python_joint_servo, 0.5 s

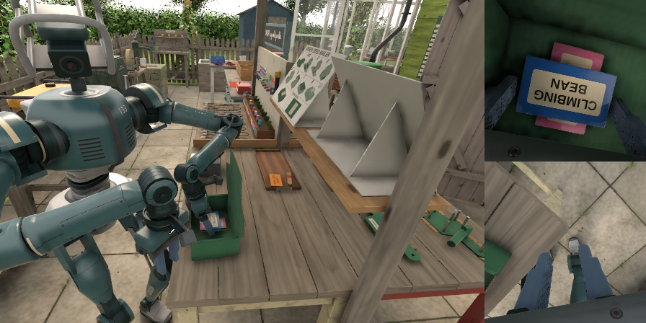R joints 82 36 -76 97 -95 101 -120, 475 -148 162, 0 0 -100, 1 -100 0, 30. L joints 77 34 -102 121 -124 92 -48, 385 136 29, 25 21 -94, 66 -75 1, 101. Torso joints 423. Base. Camera 798 -425 648, -41 78 -48, 87 49 5
right.servo_j([1.433, 0.623, -1.320, 1.696, -1.661, 1.754, -2.100])
right.gripper.move(0.030)
left.servo_j([1.352, 0.591, -1.775, 2.105, -2.157, 1.609, -0.843])
left.gripper.move(0.101)
torso.move(0.423)
base.move(0.000, 0.000, 0.000)

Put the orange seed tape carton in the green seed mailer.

right.servo_j([1.432, 0.623, -1.320, 1.698, -1.663, 1.753, -2.099])
left.servo_j([1.560, 0.698, -1.589, 2.267, -1.813, 1.760, -0.785])
left.gripper.move(0.065)
torso.move(0.424)
